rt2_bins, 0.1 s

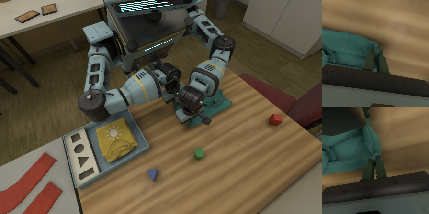R 447 -68 791, 18 8 -98, -7 -99 -9, 7. L 548 -69 789, -4 8 -100, -4 -100 -8, 8. Base. Camera 813 -335 1456, -51 25 -83, 52 85 -6

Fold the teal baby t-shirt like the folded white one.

0 128 131 133 123 128 128 240 128 131 133 123 128 129 238 128 128 128
